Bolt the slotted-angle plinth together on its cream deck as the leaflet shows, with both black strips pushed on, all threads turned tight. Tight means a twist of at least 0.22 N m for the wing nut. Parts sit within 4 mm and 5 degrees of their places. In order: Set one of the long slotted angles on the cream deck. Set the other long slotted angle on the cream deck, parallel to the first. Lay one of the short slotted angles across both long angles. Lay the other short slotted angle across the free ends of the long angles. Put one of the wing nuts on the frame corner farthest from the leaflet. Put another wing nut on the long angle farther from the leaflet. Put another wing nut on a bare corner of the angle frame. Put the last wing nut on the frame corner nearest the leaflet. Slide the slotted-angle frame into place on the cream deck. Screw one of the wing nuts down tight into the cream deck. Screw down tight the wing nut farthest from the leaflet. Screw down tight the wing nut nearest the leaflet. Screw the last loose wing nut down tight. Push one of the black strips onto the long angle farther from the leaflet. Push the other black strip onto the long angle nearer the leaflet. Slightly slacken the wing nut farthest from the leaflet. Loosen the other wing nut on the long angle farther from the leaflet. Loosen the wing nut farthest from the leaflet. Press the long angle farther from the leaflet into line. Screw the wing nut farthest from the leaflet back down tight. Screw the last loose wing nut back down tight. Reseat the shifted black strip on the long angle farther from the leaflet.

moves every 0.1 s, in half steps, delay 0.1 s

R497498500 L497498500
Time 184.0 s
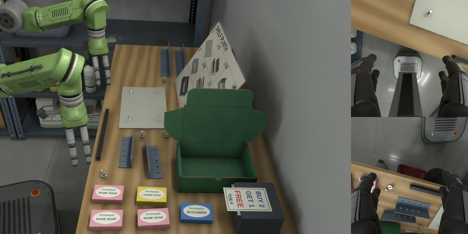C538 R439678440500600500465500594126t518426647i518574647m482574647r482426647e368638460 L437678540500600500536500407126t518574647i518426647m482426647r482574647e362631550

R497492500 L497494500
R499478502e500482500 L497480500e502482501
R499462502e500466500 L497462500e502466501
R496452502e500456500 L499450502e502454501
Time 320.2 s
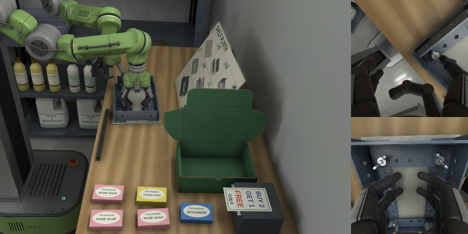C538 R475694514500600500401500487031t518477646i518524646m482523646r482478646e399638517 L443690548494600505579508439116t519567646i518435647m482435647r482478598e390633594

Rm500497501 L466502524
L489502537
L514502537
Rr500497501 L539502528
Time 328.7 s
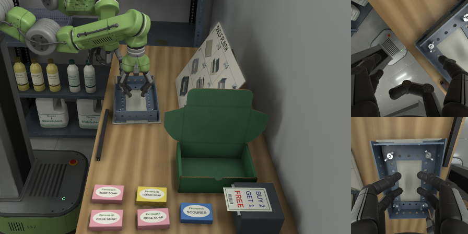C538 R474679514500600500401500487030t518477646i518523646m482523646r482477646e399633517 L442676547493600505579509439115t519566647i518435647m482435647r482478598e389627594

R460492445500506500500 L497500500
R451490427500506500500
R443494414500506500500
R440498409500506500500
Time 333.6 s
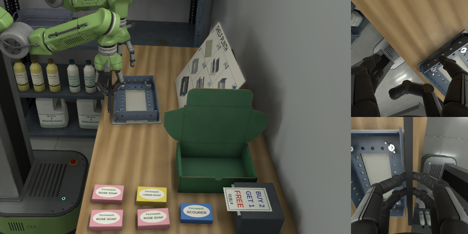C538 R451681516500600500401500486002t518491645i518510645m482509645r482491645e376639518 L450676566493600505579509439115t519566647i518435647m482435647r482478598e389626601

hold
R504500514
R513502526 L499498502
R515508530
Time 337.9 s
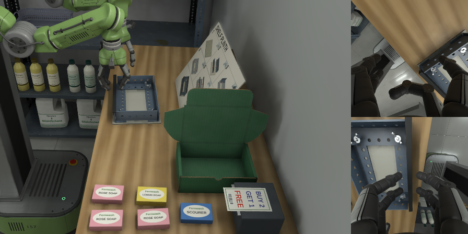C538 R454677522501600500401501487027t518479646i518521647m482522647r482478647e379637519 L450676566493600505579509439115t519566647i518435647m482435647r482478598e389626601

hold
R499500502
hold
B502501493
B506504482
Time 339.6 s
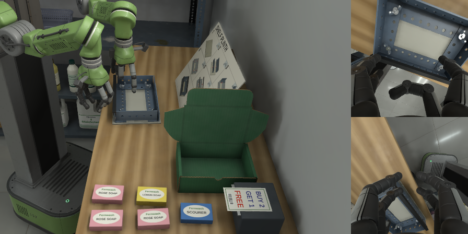C538 R443676485501600500407501537027t518479646i518522647m482522647r482478647e377636518 L461676525496600508539509408115t519566647i518435647m482435647r482478598e425626585

B513508460
B508506473
B504503487
hold
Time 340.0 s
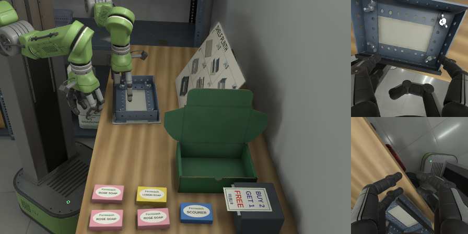C538 R438676476501600500412501548027t518479646i518522647m482522647r482478647e376636518 L461676514497600508527509404115t519566647i518435647m482435647r482478598e432626579

hold
hold
hold
hold
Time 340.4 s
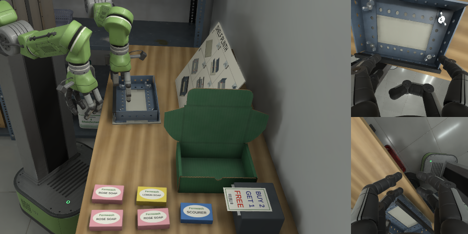C538 R437676476501600500412501548027t518479646i518522647m482522647r482478647e376636518 L460675514498600508527508404115t519566647i518435647m482435647r482478598e432626578

L513496518500492500500t500496500i500503499m500503499r500516531
L527492540500482497500t500490500i500508500m500508500r500544549
L543488565498470496500t500488500i500511500m500511500
L555486582499462494500t500491500i500512500m500512500
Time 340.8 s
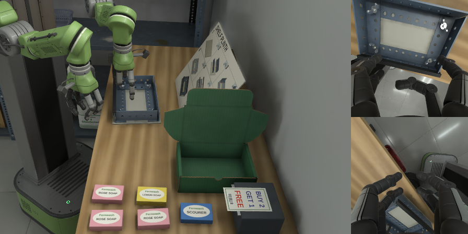C538 R437676476500600500412500548027t518479646i518522647m482522647r482478647e376636518 L463675517498600508533508406107t519561647i518438647m482438647r482491626e433627581

L563486594499456494500t500493500i500511500m500511500
L570484599499454494500t500493500i500511500m500511500
L572484599501452496500t500490500i500512500m500512500
L571484597501452496500t500488500i500511500m500512500
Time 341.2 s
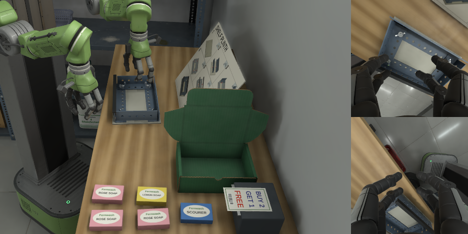C538 R437676476501600500412501548027t518479646i518522647m482522647r482478647e376636518 L477672535499600506560505420082t519550647i518452647m482452647r482522646e432628592

Re500502500 L571484597499452494500t500488500i500512500m500512500e502486530
L570484599499454494500t500488500i500512500m500512500
L571482600499454494500t500488500i500512500m500512500
L570484599499452494500t500488500i500512500m500512500
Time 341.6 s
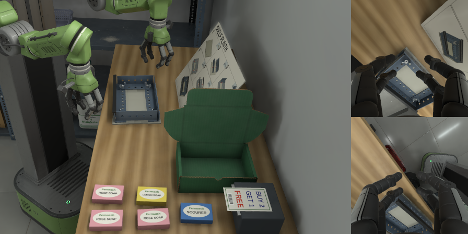C538 R437676476501600500412501548027t518479646i518522647m482522647r482478647e376637518 L492669555500600504584502445053t518535647i518466647m482466647r482522646e433626598

L571482597499452494500t500496499i500506499m500506499r500495499
L572482599499452494500t500487496i500519494m500519494r500482494
L572484599499452494500t500498500i500502500m500502500r500499500
L572484599499452494500t500491498i500512497m500512497r500491497
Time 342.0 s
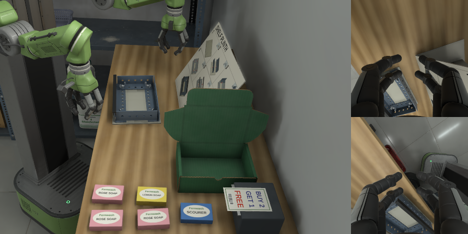C538 R437676476501600500412501548027t518479646i518522647m482522647r482478647e376637518 L507665576502600503597499477029t518524646i518479645m482479645r482516645e437625601

L572484599498454496500t500503502i500494503m500494503r500510503
L576486594498454496500t500502501
L588496575497460495500i500493502m500493502
L600508551497468495500
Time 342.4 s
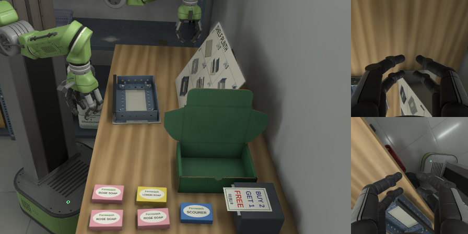C538 R437676476501600500412501548027t518479646i518522647m482522647r482478647e376637518 L523662596503600502599497511023t518521646i518481646m482481646r482518646e448624605

L605522512498484493500
L602536474496500492500
L595544445496512492500
L586546430497516490500
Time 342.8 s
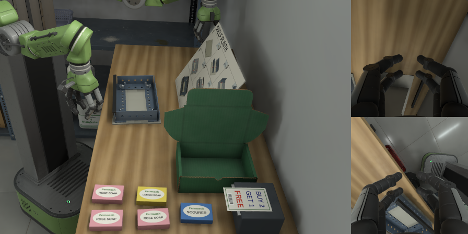C538 R437676477501600500412501548027t518479646i518522647m482522647r482478647e376637518 L545667600506600499597495524028t518522646i518478647m482478647r482521647e466624605

L581546424497520490500
L577548426497520490500
L565550437499518492500
L550554450498514493500
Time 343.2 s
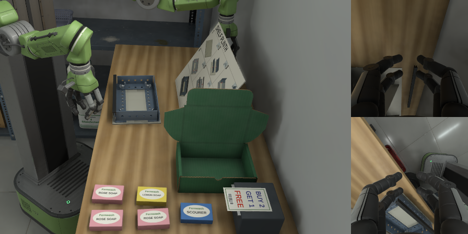C538 R437676477501600500412501548027t518479646i518522647m482522647r482478647e376637518 L563678586509600497599491512028t518522646i518478647m482478647r482522647e480620599

L529550470
L511540486498504496500
L501522493
hold
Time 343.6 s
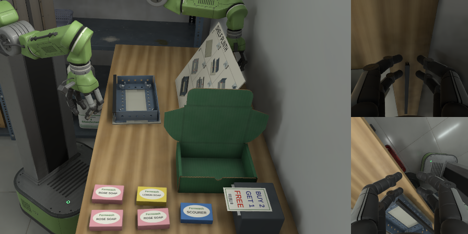C538 R437676476500600500412501548027t518479646i518522647m482522647r482478647e376637519 L570689579511599495599489506028t518522646i518478647m482478647r482522647e487616596

hold
L496498499
L496500499t500498500i500503500m500503500r500497500
L495508496t500496500i500505500m500505500r500495500
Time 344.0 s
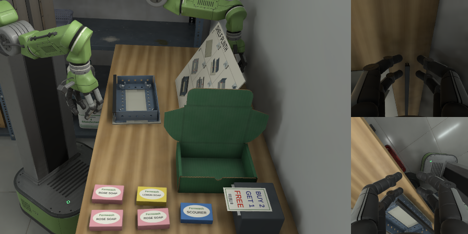C538 R437676477501600500412501548027t518479646i518522647m482522647r482478647e376637519 L570689578512599495599488505028t518522646i518478647m482478647r482522647e487617596

L494516495500502497500t500496500i500505500m500505500
L492520497t500496500i500505500m500505500r500495500
L494520498t500496500i500505500m500505500r500495500
L496514499t500496500i500505500m500505500r500495500
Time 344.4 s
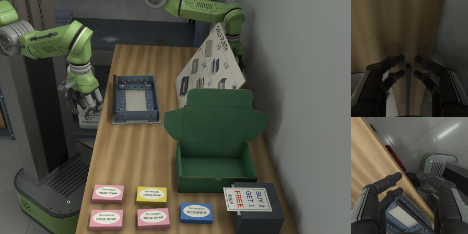C538 R437676477500600500412501548027t518479646i518522647m482522647r482478647e376637518 L570693578513599495599487504018t518517646i518483647m482483647r482517647e486618595

L497510500t500496500i500505500m500505500r500495500
Lt500496500i500505500m500505500r500495500
Lt500496500i500505500m500500499r500500499
Lt500496500i500505500m500500499r500500499
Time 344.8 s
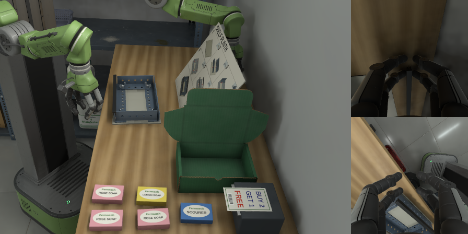C538 R437676477501600500412501548027t518479646i518522647m482522647r482478647e376637518 L570695577513599495599487504007t518512646i518489647m482487647r482513647e487618595

Lt500496500i500505500
L498500503t500496500i500504500
L498500516t500496500
L495500532t500497498i500505497m500505498r500495498
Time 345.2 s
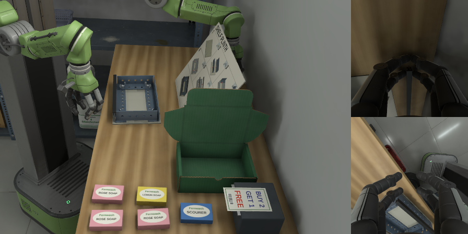C538 R437676476501600500412501548027t518479646i518522647m482522647r482478647e376637518 L570695578513599495599487504000t518508647i518494647m482487647r482514647e487618595

L493500548
L494500556t500496498i500506498m500506498r500494498
L495498560t500496499
L495498560
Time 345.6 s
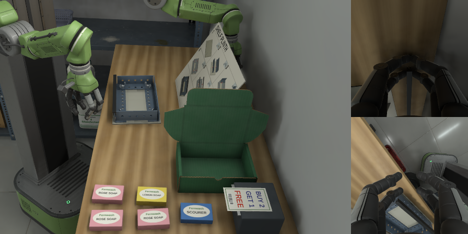C538 R437676476501600500412501548027t518479646i518522647m482522647r482478647e376637518 L569696586513599495599487504000t518508646i518495646m482487646r482513646e485620600

L494498559i500505498
L494498559t500497498i500504498
L494498559
L494498556
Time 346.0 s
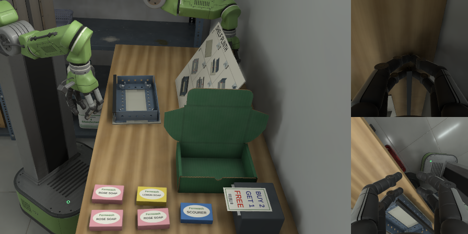C538 R437676477501600500412501548027t518479646i518522647m482522647r482478647e376637518 L569695599513599495599487504000t519508647i518496646m482487646r482513646e484622606

L495498547
L496498537t500497499
L497498520
hold
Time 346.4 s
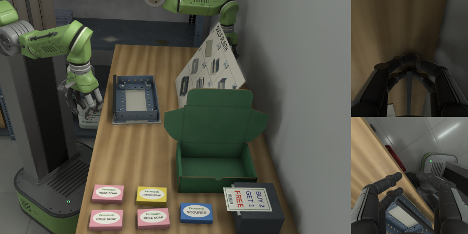C538 R437676477500600500412501548027t518479646i518522647m482522647r482478647e376637518 L568695608513599495599487504000t518508646i518496646m482488646r482513646e483622610

hold
hold
hold
Li500503499
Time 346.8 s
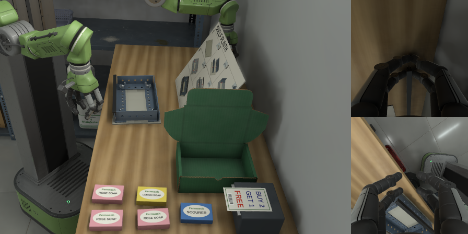C538 R437676477500600500412501548027t518479646i518522647m482522647r482478647e376637518 L568695610513599495599487504000t518508646i518496646m482488646r482513646e483622611

L495498496
hold
hold
Lt500498499
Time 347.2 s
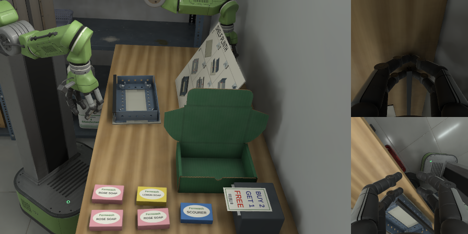C538 R437676477500600500412501548027t518479646i518522647m482522647r482478647e376637518 L568695610513599495599487504000t518508646i518496646m482488646r482513646e483623610

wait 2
L496496499t500502499i500497499m500502499r500498499
L496494499t500509500i500488500m500495500r500505500
L498492499t500514500i500482500m500491500r500509500
L498486499i500484501m500491500r500509500
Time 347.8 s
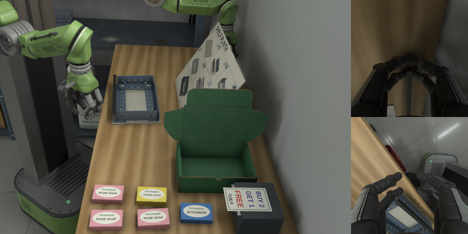C538 R437676477500600500412501548027t518479646i518522647m482522647r482478647e376637518 L568695610513599495599487504003t518511646i518492646m482486646r482514646e483623610

L495472496r500506501
L494456488i500496500
L492452458i500499500
L491456424500498500500
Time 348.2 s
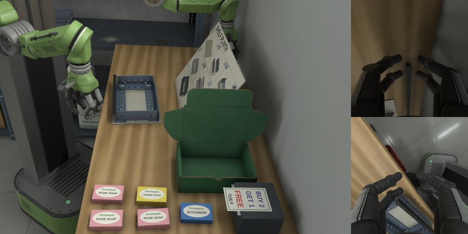C538 R437676477500600500412501548027t518479646i518522647m482522647r482478647e376637518 L568690609513599495599487504030t518523646i518477646m482478646r482522647e482623610

L495468397t500499500i500501500
L503478387
L507496395
L509510418500502500500
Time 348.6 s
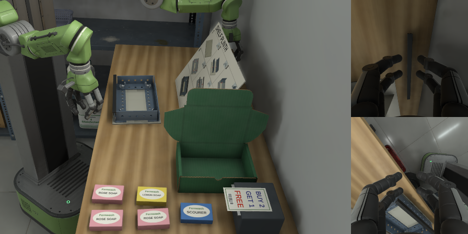C538 R437676477500600500412501548027t518479646i518522647m482522647r482478647e376637518 L567683589513599495599487505029t518522646i518478646m482478646r482522647e482621601

L506524451
L502530478
L498520496
hold
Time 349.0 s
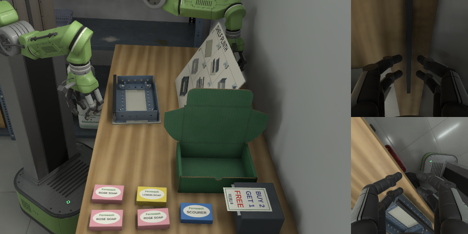C538 R437676476500600500412501548027t518479646i518522647m482522647r482478647e376637519 L569687577513599496599488504028t518522646i518478646m482478646r482522647e485618595

L496498502
hold
L497500500t500498500i500502500m500502500r500496499
L499508502500498500500t500496500i500504500m500504500r500494499
